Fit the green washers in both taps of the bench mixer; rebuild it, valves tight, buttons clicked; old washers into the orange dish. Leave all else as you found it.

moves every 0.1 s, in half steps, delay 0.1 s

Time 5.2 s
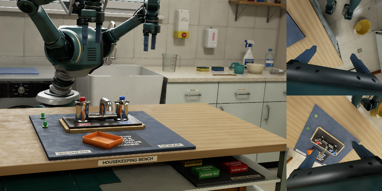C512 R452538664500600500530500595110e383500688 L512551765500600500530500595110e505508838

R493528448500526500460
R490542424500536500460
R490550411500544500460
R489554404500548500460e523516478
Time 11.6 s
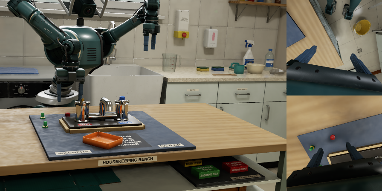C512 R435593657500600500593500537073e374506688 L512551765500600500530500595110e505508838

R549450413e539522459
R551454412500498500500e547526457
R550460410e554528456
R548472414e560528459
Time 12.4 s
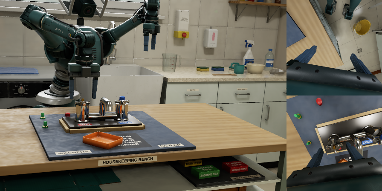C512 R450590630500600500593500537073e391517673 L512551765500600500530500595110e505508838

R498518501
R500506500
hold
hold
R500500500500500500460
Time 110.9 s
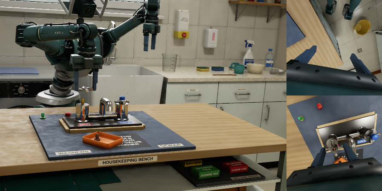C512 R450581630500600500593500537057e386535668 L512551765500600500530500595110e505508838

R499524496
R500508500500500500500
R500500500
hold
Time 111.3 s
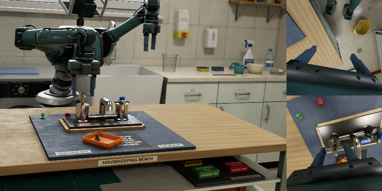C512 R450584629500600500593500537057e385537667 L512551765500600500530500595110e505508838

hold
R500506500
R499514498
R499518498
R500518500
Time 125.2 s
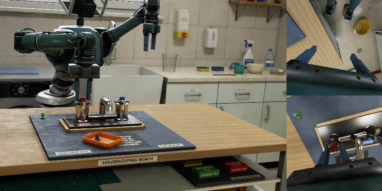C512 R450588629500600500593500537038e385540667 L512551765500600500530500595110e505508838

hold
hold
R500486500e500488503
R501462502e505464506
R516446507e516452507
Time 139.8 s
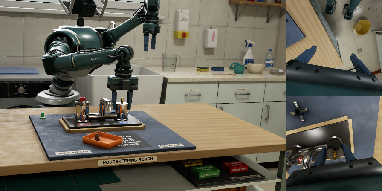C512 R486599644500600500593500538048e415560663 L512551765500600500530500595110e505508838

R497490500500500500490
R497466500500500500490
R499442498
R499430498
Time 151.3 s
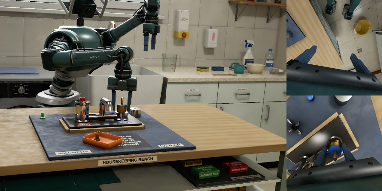C512 R486599644500600500598500482047e414555663 L512551765500600500530500595110e505508838

R500500500498604501500
R500500500498604501500
R500500500500578500500
R500500500500536500500
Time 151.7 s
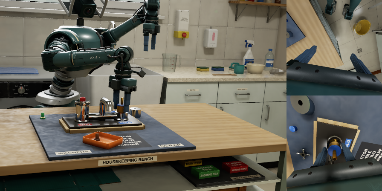C512 R486599644500600500563500422047e414556663 L512551765500600500530500595110e505508838

hold
hold
R500500500500498500460
R500500500500498500460
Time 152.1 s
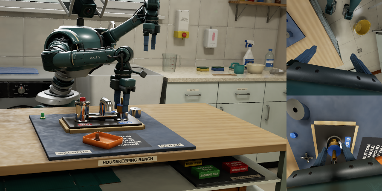C512 R486599644500600500560500420041e414556663 L512551765500600500530500595110e505508838

R500500500500500500460e497494500
Re497494500
R498500501500494500500
R498500501500470500500
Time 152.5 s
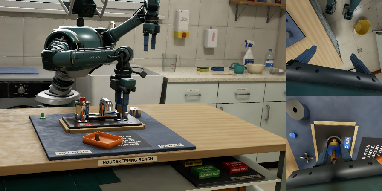C512 R486599644500600500561500421037e414555663 L512551765500600500530500595110e505508838

R498500501502442499500
R500500503502416499500
R498500504500398500500
R497500503500390500500
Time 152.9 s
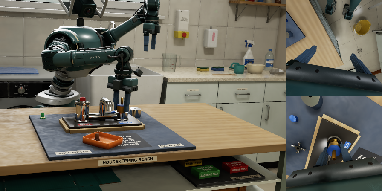C512 R486599644500600500594500466037e414556663 L512551764500600500530500595110e505508838

R497500503502390499500e496492498
R495500504503390500500
R495500504503390500500
R495500504502390499500
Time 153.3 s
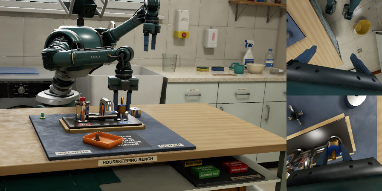C512 R487599644500600500589500545037e414555663 L512551765500600500530500595110e505508838

R493500504502390499500
R493500504503390500500
R493500504503390500500
R491500502503390500500
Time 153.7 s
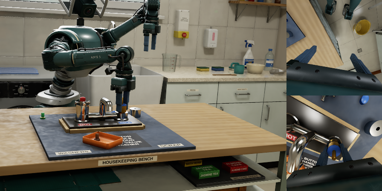C512 R487599644501600499529501596037e414556663 L512551765500600500530500595110e505508838

R491500502503390500500e496494498
R490500501503390500500e492492499
R492500499501390502500
R492500499501390502500
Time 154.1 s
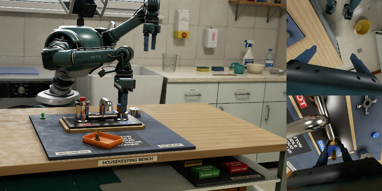C512 R487599644501600499450501586037e414555663 L512551765500600500530500595110e505508838

R490500498501390502500
R492500497501392502500
R492500497501392502500
R492500497501390502500
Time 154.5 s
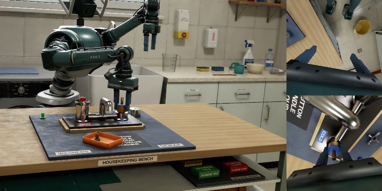C512 R487599645501600500403501523037e414555663 L512551765500600500530500595110e505508838

R493500495500390503500e502494499
R493500495498392501500e502492499
R496500495500402500500e500498500
R496500495500440500500
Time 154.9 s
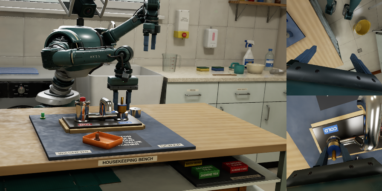C512 R486599645500600500415500448037e413555663 L512551765500600500530500595110e505508838

R496500495500478500500
hold
hold
R500500500
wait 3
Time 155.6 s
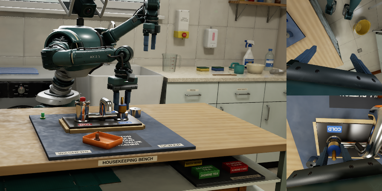C512 R486599645500600500420500440037e414555663 L512551765500600500530500595110e505508838

R499500498500500500510
hold
hold
hold
R500500500500504500500
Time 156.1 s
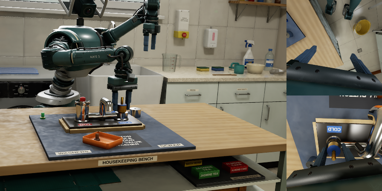C512 R486599644500600500420500440047e413555663 L512551765500600500530500595110e505508838

R500500500498540501500
R499500498498580501500
R499500498500600500500
R499500498500604500500
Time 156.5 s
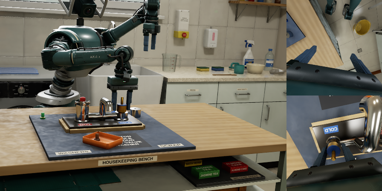C512 R486599644500600500403500475047e413555663 L512551765500600500530500595110e505508838

R499502498498604501500
R500500500498604501500
R501500502500606500500e499492498
R500500500500606500500
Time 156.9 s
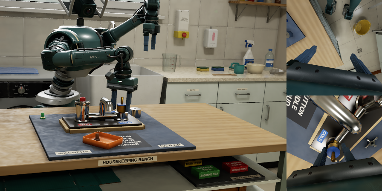C512 R486599644500600500414500551047e413555663 L512551765500600500530500595110e505508838

R500500500500606500500
R500500500500604500500
R500500500498604501500
R500500500500604503500
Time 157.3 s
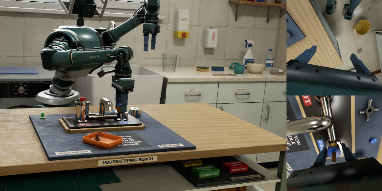C512 R486599644501600500475500597047e413555663 L512551765500600500530500595110e505508838

R500500500500604500500
R500500500500606500500
R500500500500606500500
R502500499498604501500e500496500
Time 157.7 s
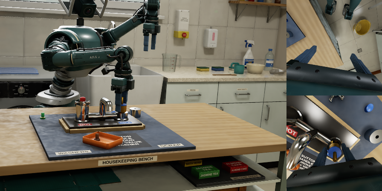C512 R486599644500600500551500586047e414556663 L512551765500600500530500595110e505508838

R500500500498604501500
R500500500500606500500
R500500500500606500500
R500500500500604500500
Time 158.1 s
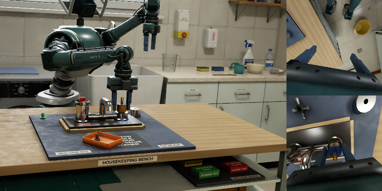C512 R486599644500600500597500524047e414556663 L512551765500600500530500595110e505508838

R500500500498604501500
R500500500498604501500e497496500
R500500500500604500500
R500498500500600500500
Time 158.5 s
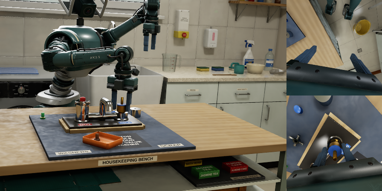C512 R486599644500600500586500449047e414556663 L512551765500600500530500595110e505508838

R500500500500566500500
R500502500500526500500
hold
R500500500
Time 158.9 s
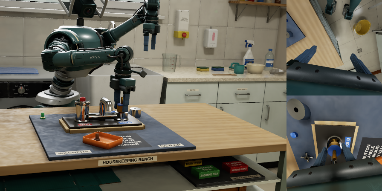C512 R486599644500600500560500420047e414556663 L512551765500600500530500595110e505508838

R500500500500498500460
R500500500500498500460
R500500500500500500460
hold
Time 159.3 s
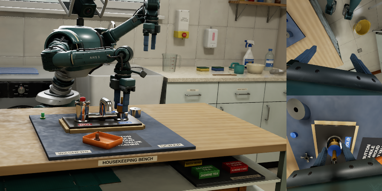C512 R486599644500600500560500420046e414556663 L512551765500600500530500595110e505508838

hold
R498500501500500500461
R500498503500496500500
R498498501500474500500
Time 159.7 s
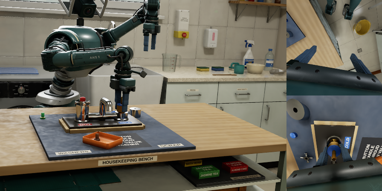C512 R486599644500600500561500420037e414556663 L512551765500600500530500595110e505508838

R498498501500448500500
R498498501500422500500
R500498503500402500500
R498498504500392500500e499492498
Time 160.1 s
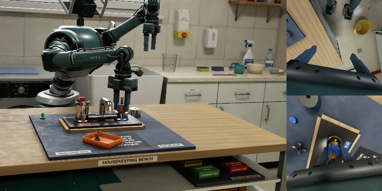C512 R486599644500600500593500462037e414556663 L512551765500600500530500595110e505508838

R498498504502390499500
R495498504502390499500
R495498504502388499500
R495498504503388500500
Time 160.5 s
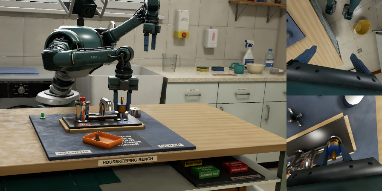C512 R487599644500600499591500542037e414555663 L512551765500600500530500595110e505508838

R494498505503390500500
R493498504502390499500
R493498504503390500500e496492498
R491498502503390500500
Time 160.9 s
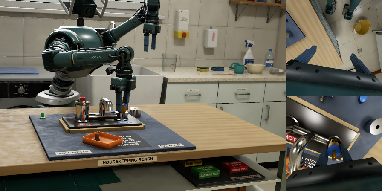C512 R487599644500600499532501595037e414555663 L512551765500600500530500595110e505508838

R491498502503390500500
R490498501503390500500
R492498499501392502500
R490498498501392502500
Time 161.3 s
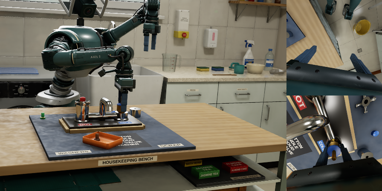C512 R487599644501600499453501588037e414555663 L512551765500600500530500595110e505508838

R490498498501390502500
R492498497501390502500
R492498497501392502500e499492498
R493498495501392502500
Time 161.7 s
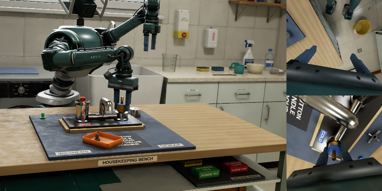C512 R487599645501600500404501527037e414555663 L512551765500600500530500595110e505508838

R493498495501390502500
R495498494500390500500
R495498494500396500500
R496498495500432500500
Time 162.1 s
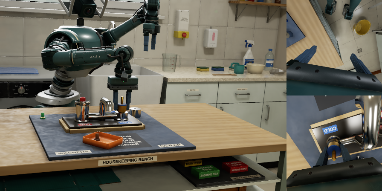C512 R486599645500600501414500450037e414555663 L512551765500600500530500595110e505508838

R498498494500474500500
hold
hold
R500500500
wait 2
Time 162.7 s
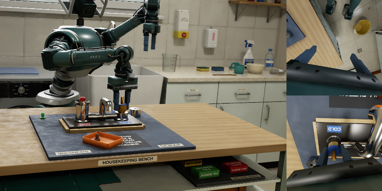C512 R486599645500600500420500440037e414555663 L512551765500600500530500595110e505508838

hold
R499500498500500500510
hold
hold
hold
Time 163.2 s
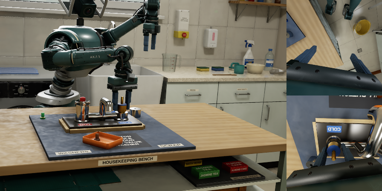C512 R486599644500600500420500440047e414555663 L512551765500600500530500595110e505508838

hold
R500500500500530500500
R500500497498574501500
R499498496498598501500
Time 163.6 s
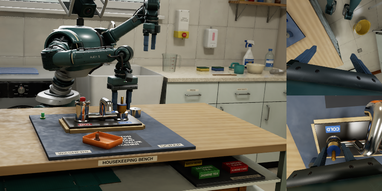C512 R486599644500600500407500463047e414555663 L512551765500600500530500595110e505508838

R499498498498604501500
R500500500498604501500
R501500502500604500500
R500500500500606500500e497498500
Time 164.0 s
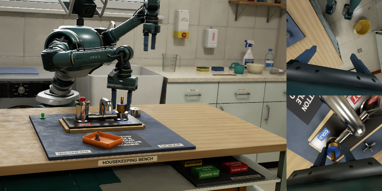C512 R486599644500600500408500538047e414556663 L512551765500600500530500595110e505508838

R500500500498606501500
R500500500498604501500
R500502500500604500500
R500500500500604500500
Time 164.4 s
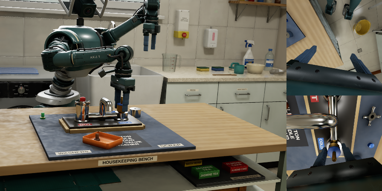C512 R486599644500600500462500593047e414556663 L512551765500600500530500595110e505508838

R500498500500604500500e502496499
R500500500498606501500
R500500500498606501500
R498500501500604500500
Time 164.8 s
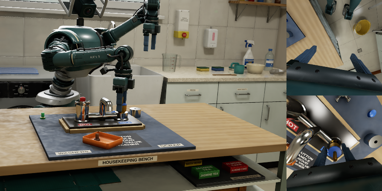C512 R486599644500600500539500592047e414556663 L512551765500600500530500595110e505508838

R500500500500604500500
R500500500500606500500e502496499
R500500500500606500500
R500500500500604500500
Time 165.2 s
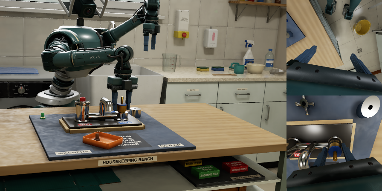C512 R486598644500600500593500538047e414556663 L512551765500600500530500595110e505508838

R500500500498604501500
R500500500498604501500
R500500500500604500500
R500500500500606500500
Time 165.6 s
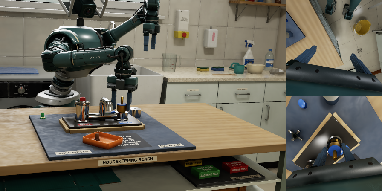C512 R486599644500600500592500462047e414557663 L512551765500600500530500595110e505508838

R500500500498604501500e500498500
R501500502500574500500
R500500500500532500500
hold
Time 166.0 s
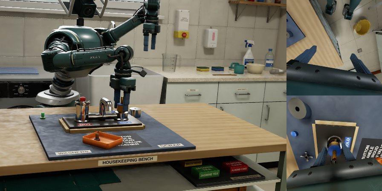C512 R486599644500600500560500420047e414557663 L512551765500600500530500595110e505508838

hold
R501500502500498500460
R501500502500500500460
R500500500500500500460
R498500501500500500461
